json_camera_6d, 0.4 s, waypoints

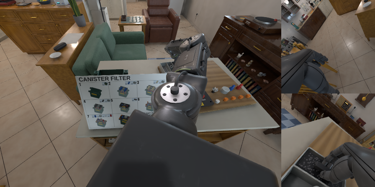R 298 -232 843, 1 53 85, 99 -13 7, 10, tips 12 27 105, 20 49 106, 5 50 105, -9 35 47, -18 35 43. L -522 164 73, 0 62 78, 89 35 -28, 81, tips 13 10 103, 18 -89 104, 3 -90 105, -11 -90 102, -24 -88 86. Base. Head -63 52. Camera 1403, 0 -62 -79
{"right": {"position": [0.298, -0.232, 0.843], "rotation": [-0.151, -0.840, 0.521, 0.988, -0.134, 0.071], "gripper": 0.010, "thumb": [0.012, 0.027, 0.105], "index": [0.020, 0.049, 0.106], "middle": [0.005, 0.050, 0.105], "ring": [-0.009, 0.035, 0.047], "little": [-0.018, 0.035, 0.043]}, "left": {"position": [-0.522, 0.164, 0.073], "rotation": [0.453, -0.699, 0.554, 0.892, 0.354, -0.282], "gripper": 0.081, "thumb": [0.013, 0.010, 0.103], "index": [0.018, -0.089, 0.104], "middle": [0.003, -0.090, 0.105], "ring": [-0.011, -0.090, 0.102], "little": [-0.024, -0.088, 0.086]}, "base": [0.000, 0.000, 0.000], "head": [-1.101, 0.901]}

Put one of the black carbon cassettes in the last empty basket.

{"right": {"position": [0.280, -0.220, 0.782], "rotation": [-0.166, -0.855, 0.492, 0.986, -0.139, 0.092], "gripper": 0.022, "thumb": [0.012, 0.022, 0.105], "index": [0.020, 0.057, 0.106], "middle": [0.005, 0.056, 0.105], "ring": [-0.009, 0.035, 0.048], "little": [-0.018, 0.034, 0.045]}, "left": {"position": [-0.522, 0.165, 0.073], "rotation": [0.452, -0.699, 0.553, 0.892, 0.354, -0.281], "gripper": 0.081, "thumb": [0.013, 0.010, 0.103], "index": [0.018, -0.089, 0.104], "middle": [0.003, -0.090, 0.105], "ring": [-0.011, -0.090, 0.102], "little": [-0.024, -0.088, 0.086]}, "base": [0.000, 0.000, 0.000], "head": [-1.099, 0.901]}
